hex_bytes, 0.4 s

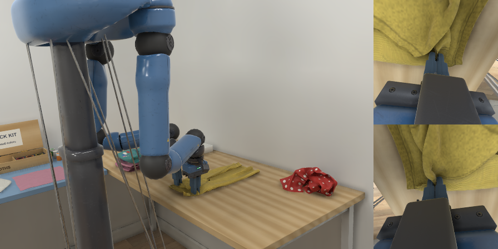R -5 550 1330, -6 99 9, 81 0 59, 5. L -78 550 1432, 6 99 -9, -81 0 -59, 5. Base. Camera 1368, -1 20 98, 100 7 0

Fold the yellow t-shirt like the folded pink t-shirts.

7FE81B804800800800FFF7FE7E2803800800800ED8800800800
